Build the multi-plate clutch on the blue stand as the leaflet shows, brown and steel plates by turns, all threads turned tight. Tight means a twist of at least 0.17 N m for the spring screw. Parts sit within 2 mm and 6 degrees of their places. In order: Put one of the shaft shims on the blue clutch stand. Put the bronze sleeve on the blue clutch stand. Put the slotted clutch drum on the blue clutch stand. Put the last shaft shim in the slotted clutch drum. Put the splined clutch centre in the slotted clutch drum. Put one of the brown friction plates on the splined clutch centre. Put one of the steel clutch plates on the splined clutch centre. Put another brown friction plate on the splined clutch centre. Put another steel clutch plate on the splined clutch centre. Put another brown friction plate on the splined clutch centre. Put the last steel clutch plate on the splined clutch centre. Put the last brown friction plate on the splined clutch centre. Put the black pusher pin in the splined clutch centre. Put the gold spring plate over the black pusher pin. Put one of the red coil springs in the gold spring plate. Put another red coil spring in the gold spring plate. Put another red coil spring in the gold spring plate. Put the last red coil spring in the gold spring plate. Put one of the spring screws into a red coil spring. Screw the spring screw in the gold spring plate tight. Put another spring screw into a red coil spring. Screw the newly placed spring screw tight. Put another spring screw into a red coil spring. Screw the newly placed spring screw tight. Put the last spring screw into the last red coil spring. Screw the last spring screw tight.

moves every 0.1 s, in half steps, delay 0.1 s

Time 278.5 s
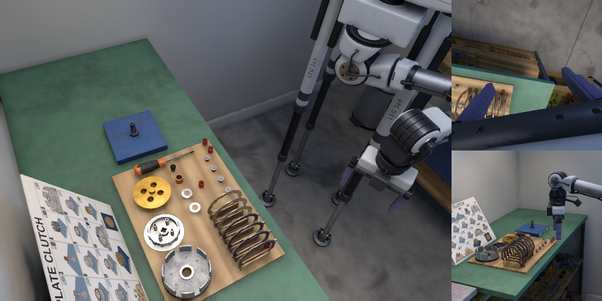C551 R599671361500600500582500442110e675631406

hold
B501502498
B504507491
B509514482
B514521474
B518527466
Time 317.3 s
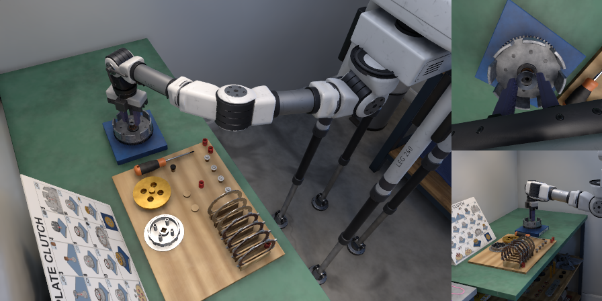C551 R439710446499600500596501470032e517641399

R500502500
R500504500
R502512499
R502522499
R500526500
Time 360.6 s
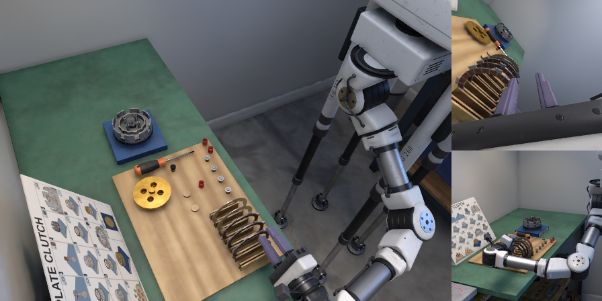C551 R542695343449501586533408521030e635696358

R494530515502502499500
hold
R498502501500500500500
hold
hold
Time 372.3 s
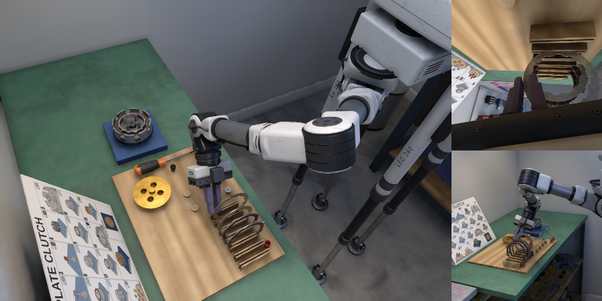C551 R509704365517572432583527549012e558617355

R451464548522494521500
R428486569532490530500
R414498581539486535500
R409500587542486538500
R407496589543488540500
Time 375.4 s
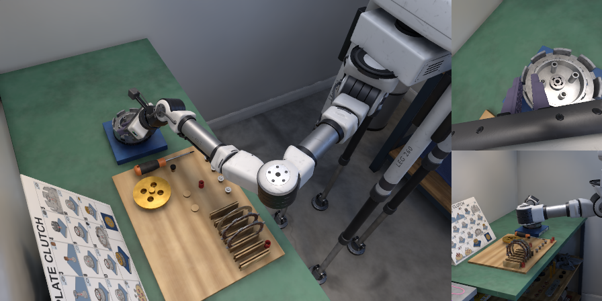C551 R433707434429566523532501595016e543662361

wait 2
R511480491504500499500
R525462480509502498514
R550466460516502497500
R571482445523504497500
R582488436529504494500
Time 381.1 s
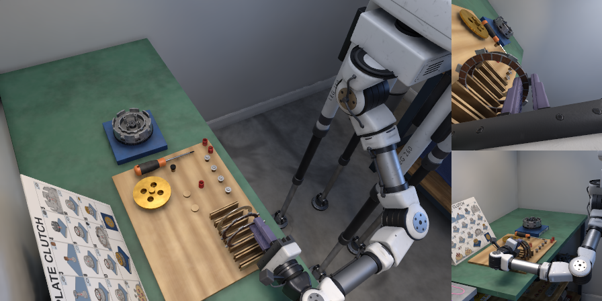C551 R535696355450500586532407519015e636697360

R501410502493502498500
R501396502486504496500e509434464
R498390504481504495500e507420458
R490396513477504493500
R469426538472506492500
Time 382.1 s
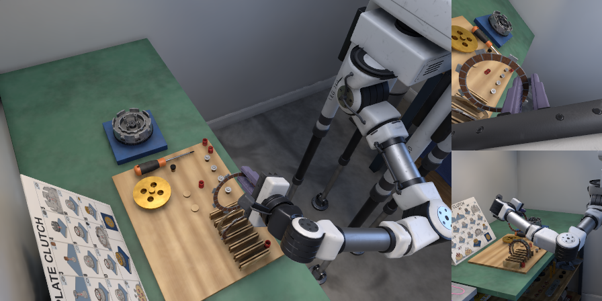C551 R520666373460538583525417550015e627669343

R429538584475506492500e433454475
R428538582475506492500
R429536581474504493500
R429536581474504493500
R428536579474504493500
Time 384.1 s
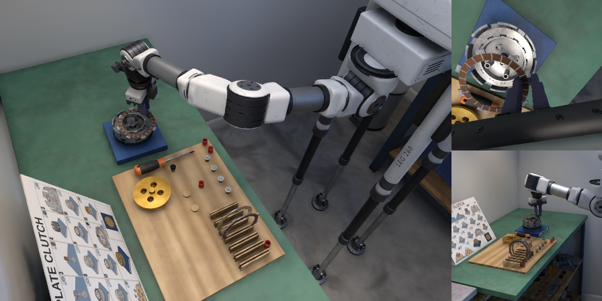C551 R446702455499600506528495596015e518631401

R481520515
R493508504497500500500
hold
R502500499
hold
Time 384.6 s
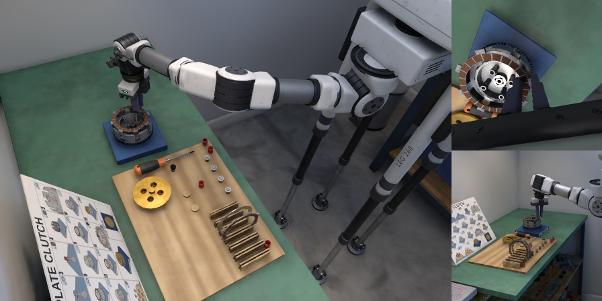C551 R443706459500600500529500596015e516633406

R503508500499500498500
R504516499
R503518500
R502514499500500500510
R500508500500500500505
hold
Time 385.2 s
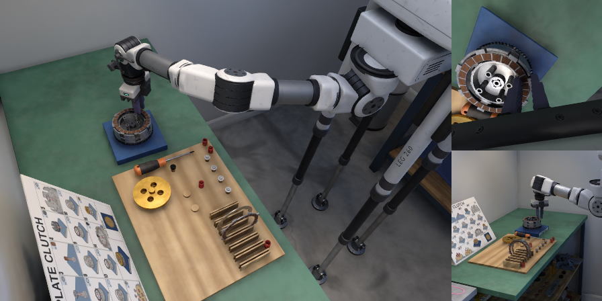C551 R444709459500600499529500596015e516635406

hold
hold
hold
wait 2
R507478489497502500500
R518458475495504497504
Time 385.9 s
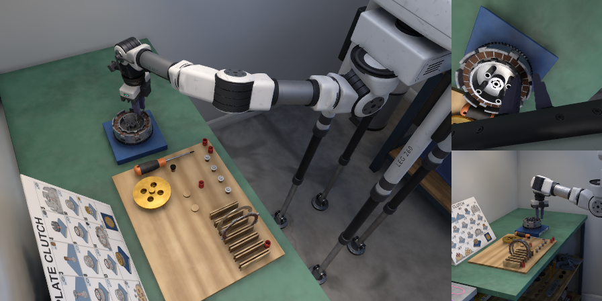C551 R444709459500600499529501596020e516634406

R540454447489510493500
R556468423484514490500
R566484407481518487500
R569496405480518485500
R568506403480518485500
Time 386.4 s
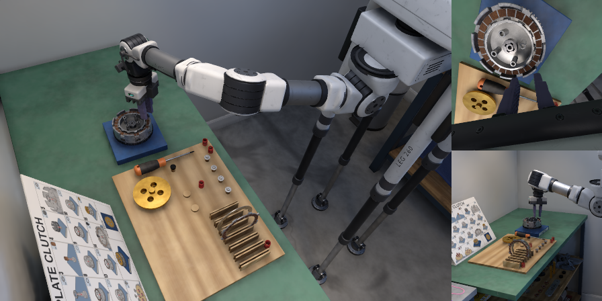C551 R454701444506599489538508592024e521626396

R568510403479518486500
R568512403480518485500
R569512405481518487500
R569512405481518487500e538488448
R568512406479518486500e538502446
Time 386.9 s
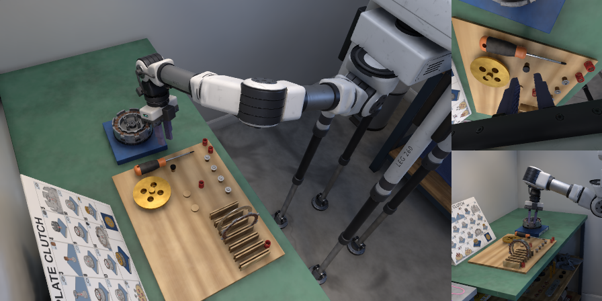C551 R474703417514594468556519581024e532619379

R565512406479518486500e538500451
R565512406481518487500
R567510404481518487500e543494455
R568510406480518485500e545506451
R566510407480518485500e546502455
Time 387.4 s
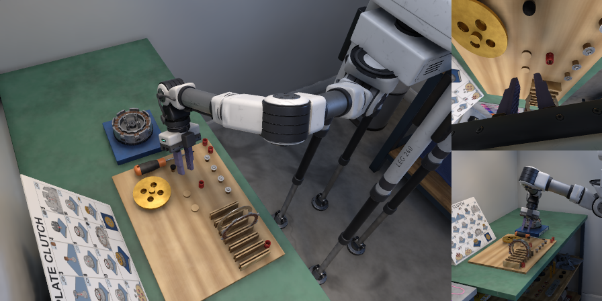C551 R491706392518585450571525566024e543619366

R564508407480518488500
R564506407480516488500
R562508411483516488500e554504459
R549514427488510492500e548518458
R535520448495504497500e536518468
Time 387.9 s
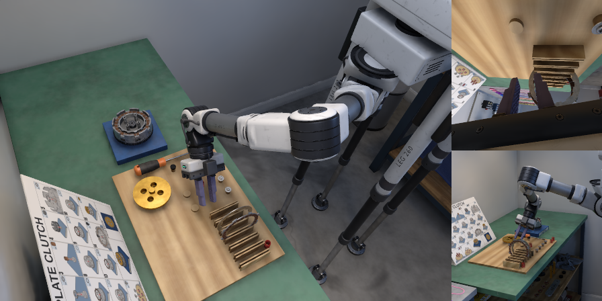C551 R507708368517573434582526551024e556618356

R517514473
R506506492499502498500
hold
R498500501500500500500
hold
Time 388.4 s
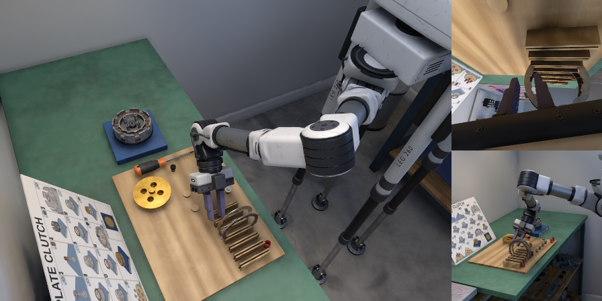C551 R510711363517572432583526549024e558619354

R500500500
R502502493
R506506485
R508506478
R509504480500502500500
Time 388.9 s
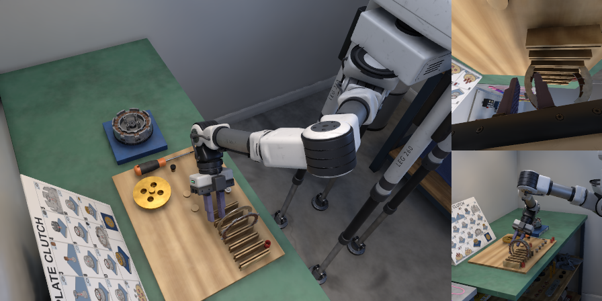C551 R511712361517572433583526549024e560619353

R509502485
hold
hold
hold
R500500500500500500475
hold
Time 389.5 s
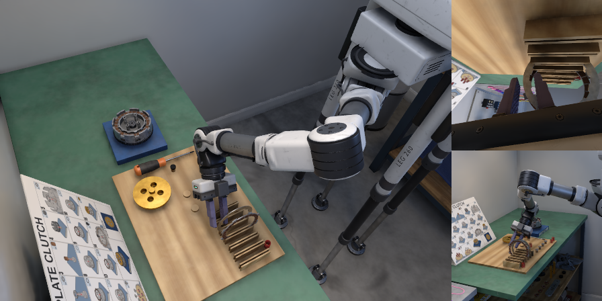C551 R512712359517572432584526548024e561619352

hold
hold
hold
hold
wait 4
R500484500
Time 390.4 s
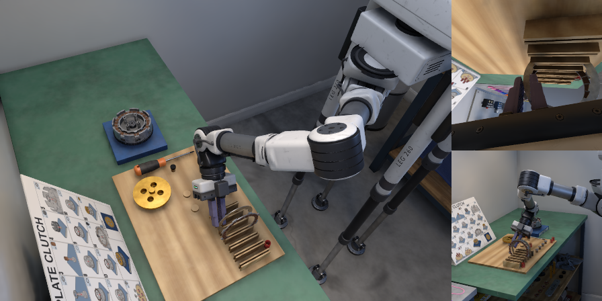C551 R512712359517572432584526548012e561619352

R500466500
R500444500e525488493
R495434504501498502500e530492489
R475446523509496511500
R451464548519494520500
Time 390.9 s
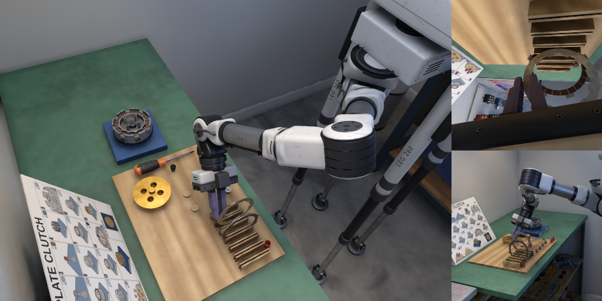C551 R510699360515574435582527550012e567615351

R430486570528490528500
R419498578534488532500
R413502584536488535500
R413498584536490535500
R413492586537490537500
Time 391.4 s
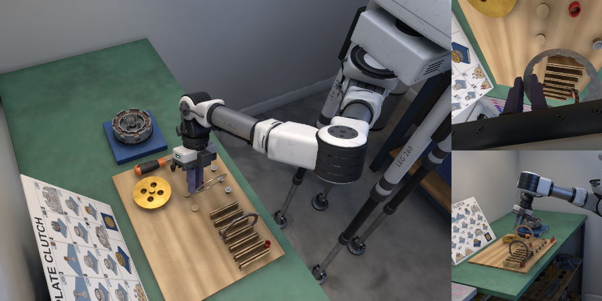C551 R490697380497591459568532566012e562621351

R413490586537490537500
R412488585537488537500
R412488585536488535500
R412486585536488535500
R412486585537490537500
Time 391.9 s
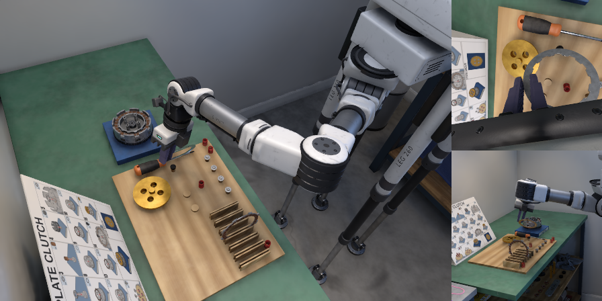C551 R470695400473595485553527581012e557629352

R412486585537490537500
R412490585537490537500e472564510
R413500584537488537500
R414516581536488535500
R418532577535490533500
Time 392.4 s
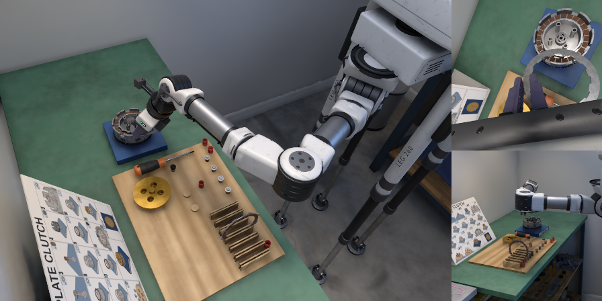C551 R448693421445583511537512592012e549643355

R429546568531492532500
R451550550522494524500
R471544531514496514500
R486528514506498508500
hold
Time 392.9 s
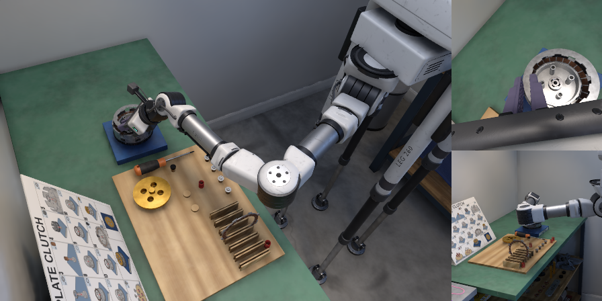C551 R434704434429567522530500595012e543662361

hold
hold
R500506497500504500500
R499510496498506501500
R497512497
R500512500500502500510
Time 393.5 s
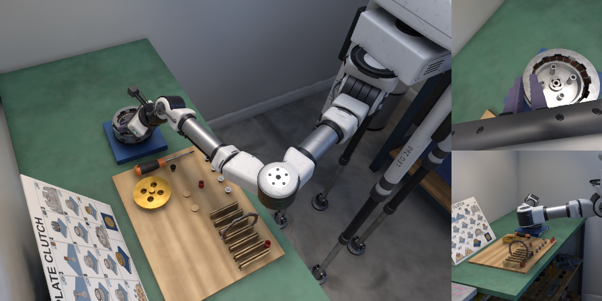C551 R433706434429566524532501595012e544664361

R501508502500500500504
hold
hold
hold
hold
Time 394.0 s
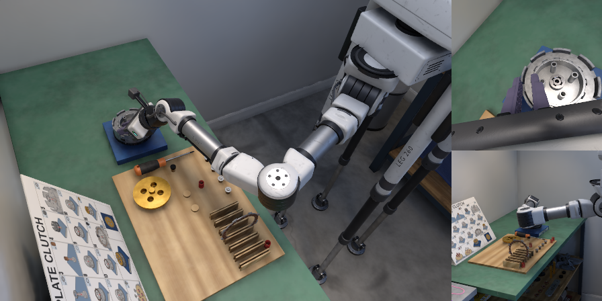C551 R434707434429566523532501595016e544665361

hold
R511480491504500499500
R525462480509502498514
R551464458517504496500
R575480444527504496500e593506437
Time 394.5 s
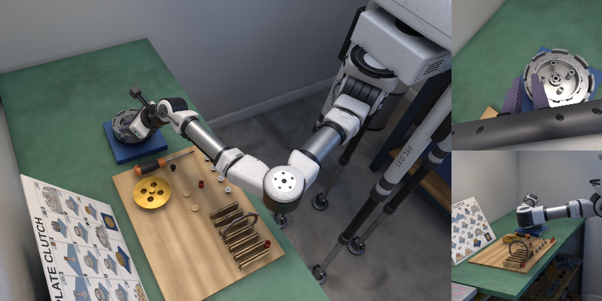C551 R437702432430566527533497594016e547664358

R585486433532504495500
R588480434532504495500
R588474434531504493500
R586470435531504493500
R585468433532506495500
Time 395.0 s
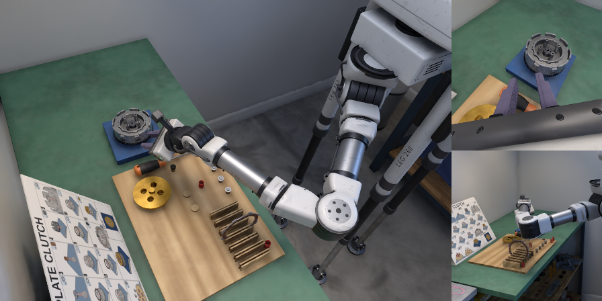C551 R461696413434558548535468588030e579667342

R585466433532506495500
R585466433531506493500
R585466433529506494500
R585466433529506494500e592556518
R585466433532504495500
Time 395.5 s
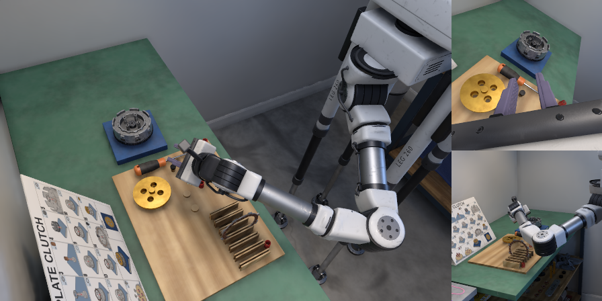C551 R483687396439546565537445574030e607678342

R585466433532504495500
R585466433531506493500
R584466432531506493500
R585466431531506493500
R585468431532506495500
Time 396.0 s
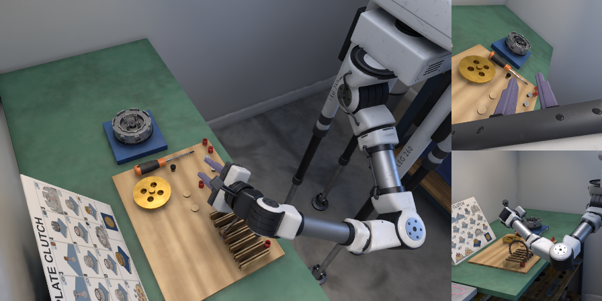C551 R505678379443529577536425555030e624686348

R585472431532506495500
R585494431532506495500
R582520433531506493500
R573550441526504494500
R561572448522504495500
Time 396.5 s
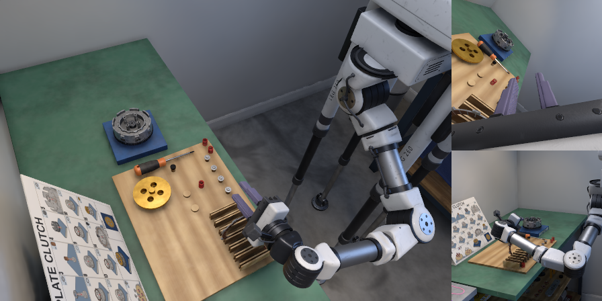C551 R526679362447510584535412532030e634693356

R550588457520504496500
R542592466517504496500
R522578489510502497500
R503554510504502499500
R494528515502502499500
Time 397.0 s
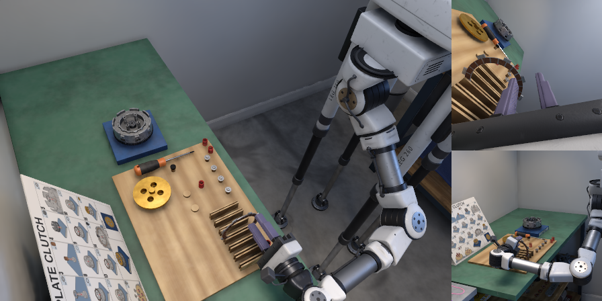C551 R534699356449500586533408520030e635702362

hold
hold
R500500500
R500500503
R495502509
R490504516
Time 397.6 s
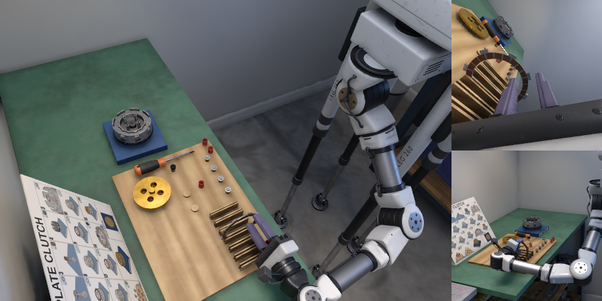C551 R534700357449500586533408519030e635702363

R487502519
R490500516
R495500509
hold
hold
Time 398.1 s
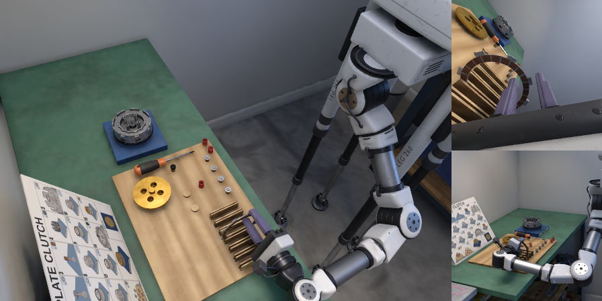C551 R531701361449500586533408519030e634704364

R500500500500500500470
hold
hold
hold
hold
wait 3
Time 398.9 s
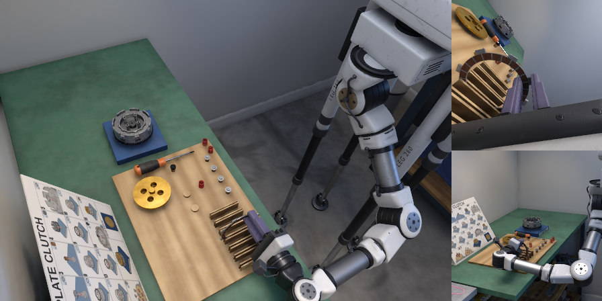C551 R531701361449500586533408519015e634704364

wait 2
R500484500
R500466500
R501444502
R497436505
R477448529489504496500
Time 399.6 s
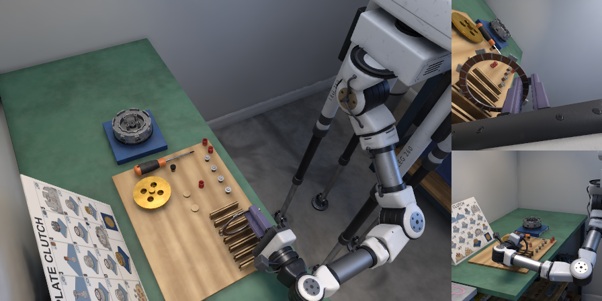C551 R531691361449500586533408520015e635700362

R455470552479506494500
R438492573470508491500e474460462
R434508580467506491500e467458460
R430516582466506489500
R431518580466506489500
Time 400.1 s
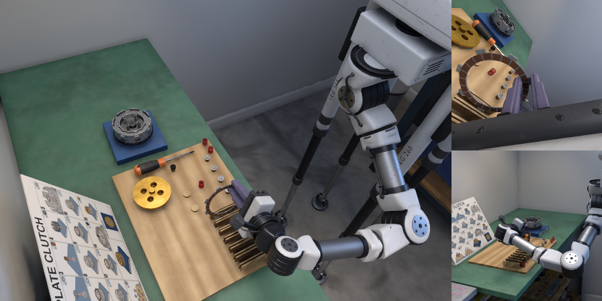C551 R516689379456526586528413541015e628690352

R431518580466508489500
R431518580466508489500
R431518580466506489500
R429516578466506489500
R431516577466506489500
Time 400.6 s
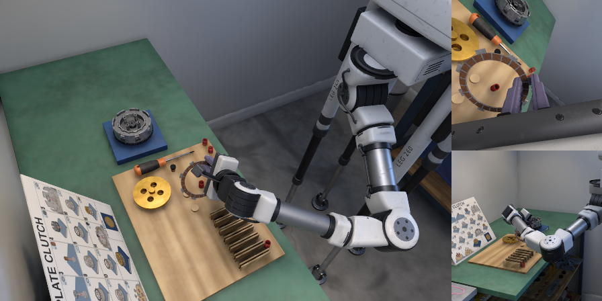C551 R498693399466555576523427564015e607675341

R431516577466508489500
R431516577466508489500
R430514575466508489500
R430514575464506491500
R430512575464506491500
